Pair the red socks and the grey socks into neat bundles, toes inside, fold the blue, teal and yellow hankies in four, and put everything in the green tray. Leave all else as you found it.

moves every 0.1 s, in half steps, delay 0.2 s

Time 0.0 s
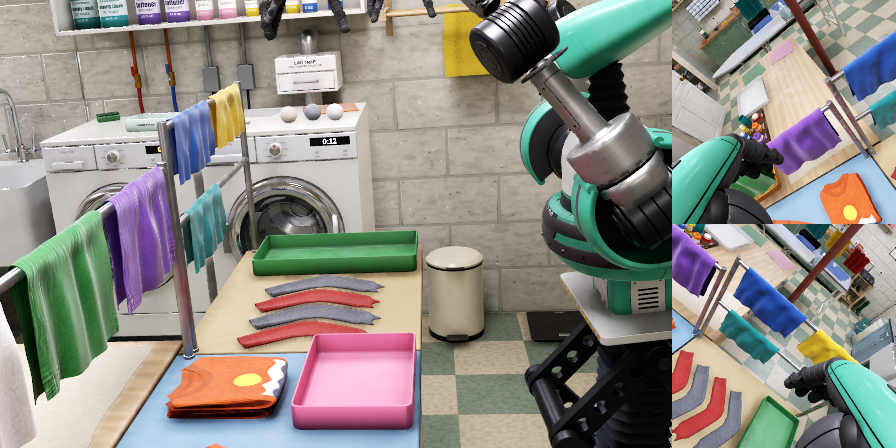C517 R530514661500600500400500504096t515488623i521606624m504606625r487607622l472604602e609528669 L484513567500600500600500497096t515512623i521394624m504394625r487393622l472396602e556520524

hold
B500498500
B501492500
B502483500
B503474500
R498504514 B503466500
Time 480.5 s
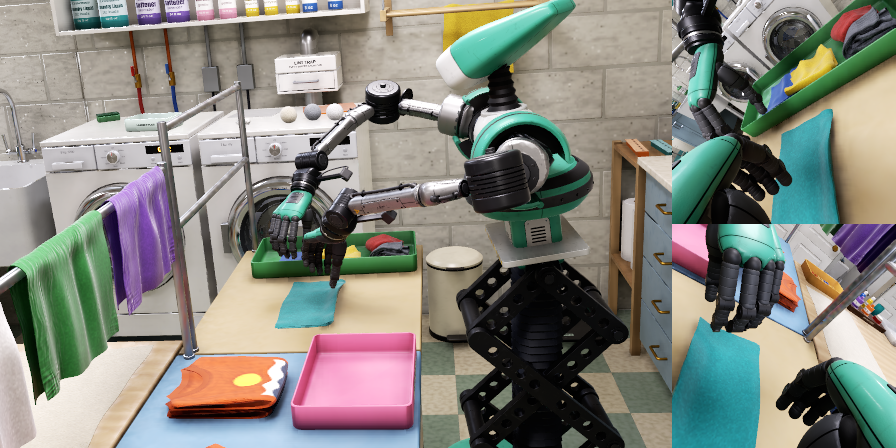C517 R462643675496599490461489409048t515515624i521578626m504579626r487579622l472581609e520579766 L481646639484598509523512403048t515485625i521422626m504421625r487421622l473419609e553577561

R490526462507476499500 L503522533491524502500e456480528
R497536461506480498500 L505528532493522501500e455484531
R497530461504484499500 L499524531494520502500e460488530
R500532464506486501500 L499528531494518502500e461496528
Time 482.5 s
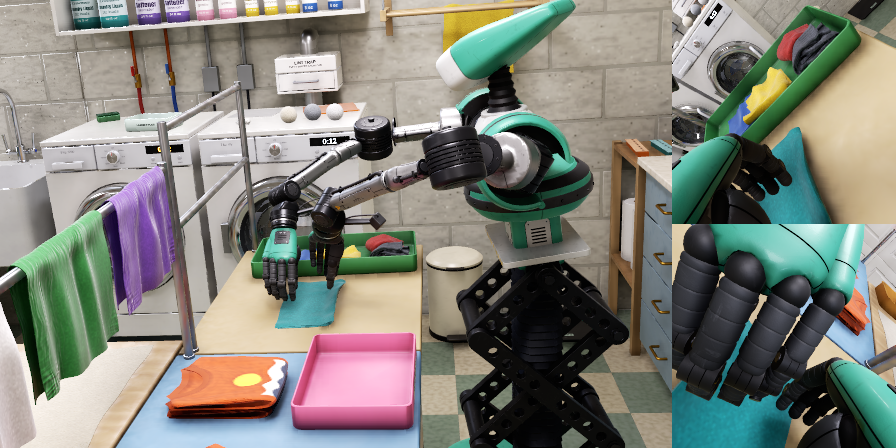C517 R459658657500600500490500400048t515515624i521578626m504579626r487579622l472581609e513593742 L482648648484599506496505400048t515485625i521422626m504421625r487421622l473419609e542571569

L502482490502498499500
L500492497
hold
hold
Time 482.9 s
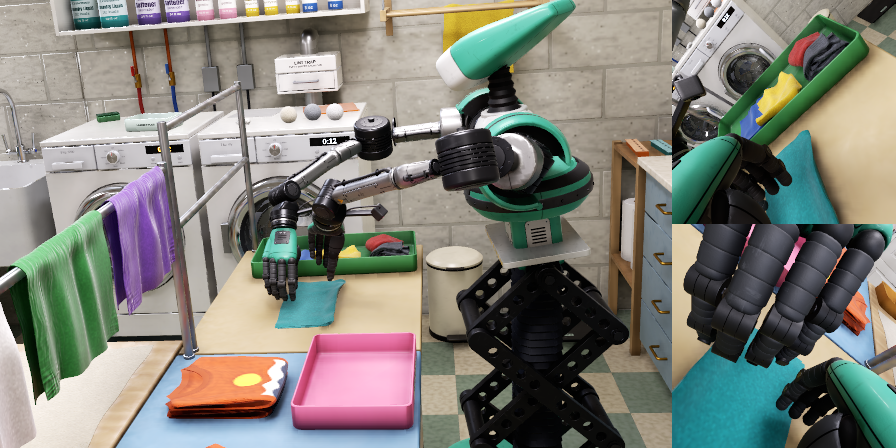C517 R459658657500600500490500400048t515515624i521578626m504579626r487579622l472581609e513593742 L482644646484598507498507400048t515485625i521422626m504421625r487421622l473419609e546572566

hold
hold
L499500496
L499498486497498500500
L496496473497494500500
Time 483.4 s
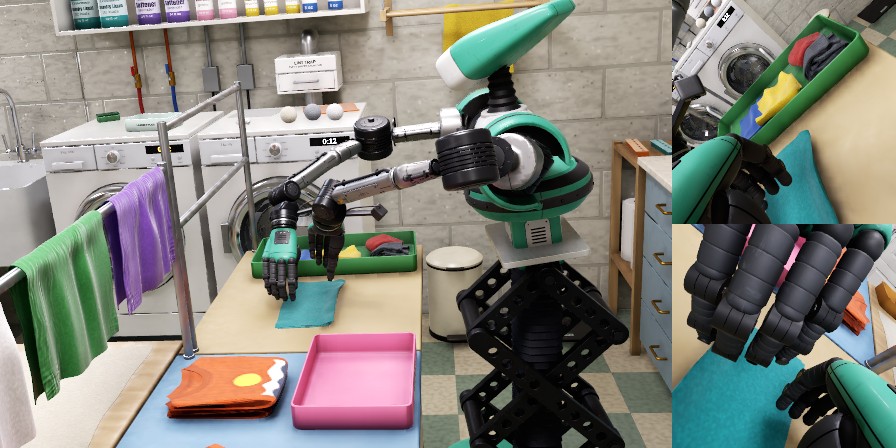C517 R459658657500600500490500400048t515515624i521578626m504579626r487579622l472581609e513593742 L482644646484598507498507400048t515485625i521422626m504421625r487421622l473419609e546572566

L496492457496490501500e526494487
L495490443493488501500
L497490433493486501500
L501492425494484499500e545514477
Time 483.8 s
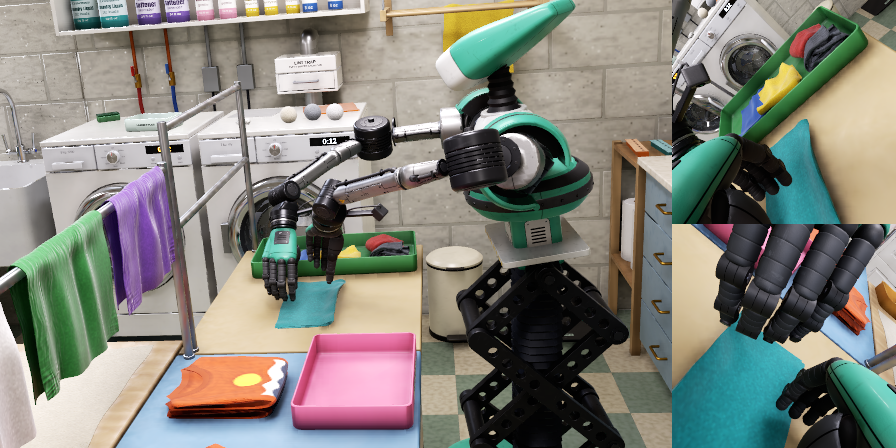C517 R459658657500600500490500400048t515515624i521578626m504579626r487579622l472581609e513592742 L481643637484599503504504400048t515485625i521422626m504421625r487421622l473419609e551571564

L505492419493482498500e552514476
L507494420495482497500e555520476
L511500424496482495500e555532476
L516504433498482494500e551544480
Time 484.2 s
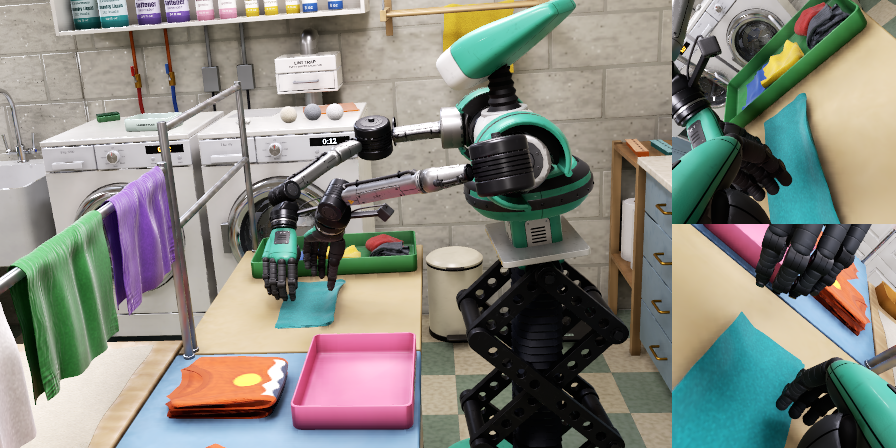C517 R459658657500600500490500400048t515515624i521578626m504579626r487579622l472581609e513593742 L482641621485599498516500401049t515485625i521422626m504421625r487421622l473419609e562575559

L520510445502482493500e546554486
L521518462504486492500e538566487
L516520482505490493500e527568496
L512526498505496493500e512576503
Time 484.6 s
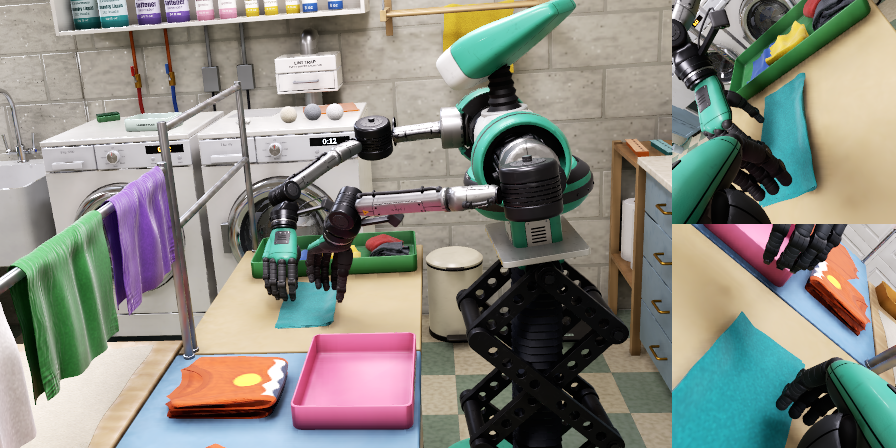C517 R459658657500600500490500400048t515515624i521578626m504579626r487579622l472581609e513592742 L486643609489599498528501404049t515485625i521422626m504421625r487421622l473419609e571587555

L503524520507502497500e501582507
L497522541507506499500e486582514
L495520555506510501500
L491516566504516502500
